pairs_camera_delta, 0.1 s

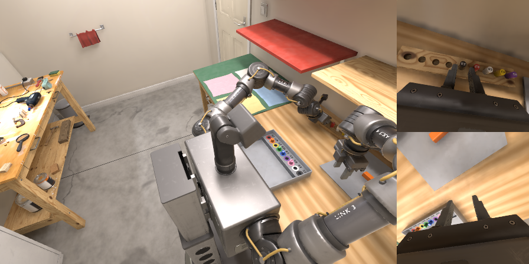R 541 147 755, 16 70 70, -1 71 -71, 44. L 684 -68 1069, 77 23 60, 37 61 -71, 27. Base. Camera 860, -16 -70 -70

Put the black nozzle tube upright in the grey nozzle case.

R: position x=+0 y=+0 z=+0 | L: position x=+17 y=+2 z=+12 rotation rx=+0.3 ry=-0.5 rz=-0.6 | base forward=+0 left=+0 turn_left=+0.0
